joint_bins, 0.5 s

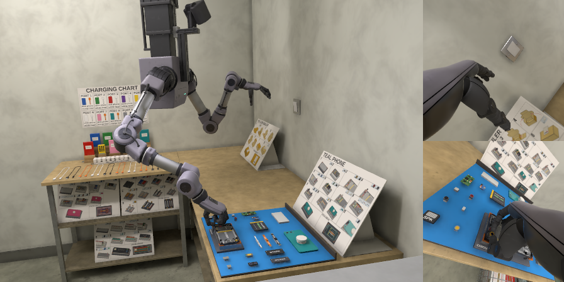R joints -27 47 93 57 -29 -16, 332 -514 37, 0 0 -100, 98 19 0, 1, tips 15 34 109, 22 56 110, 5 43 69, -12 41 61, -27 39 56. L joints 18 14 140 0 -100 0, 480 345 444, 35 24 -91, -93 1 -35, 96, tips 15 12 123, 26 -105 124, 5 -106 125, -16 -106 122, -40 -102 103. Torso joints 570. Base. Camera 554 -1721 665, -18 96 -22, 98 17 -5

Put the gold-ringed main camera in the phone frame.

128 128 128 128 128 128 16 127 124 128 128 135 129 128 128 129 128 128 129 128 128 129 128 128 128 128 128 128 255 128 128 128 128 128 128 128 128 128 128 128 128 128 128 128 128 128 128 128
